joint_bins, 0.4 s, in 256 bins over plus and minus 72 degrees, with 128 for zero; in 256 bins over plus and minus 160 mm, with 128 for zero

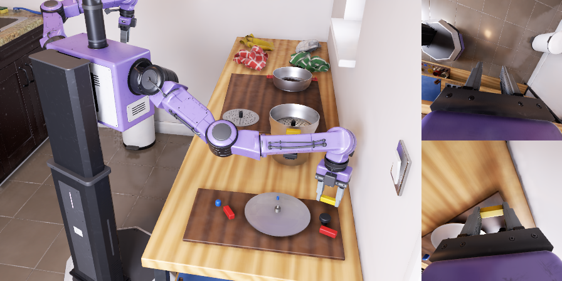R joints 150 116 59 52 16 118 -102, 188 -814 39, 0 0 -100, 7 -100 -1, 47. L joints 118 57 70 90 -34 -129 15, 519 363 232, -8 15 -98, 87 50 1, 40. Torso joints 734. Base. Camera -863 -1092 871, 70 48 -52, 57 -82 0

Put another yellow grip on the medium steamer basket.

107 121 148 145 124 152 122 101 128 128 128 128 128 128 128 109 128 128 128 128
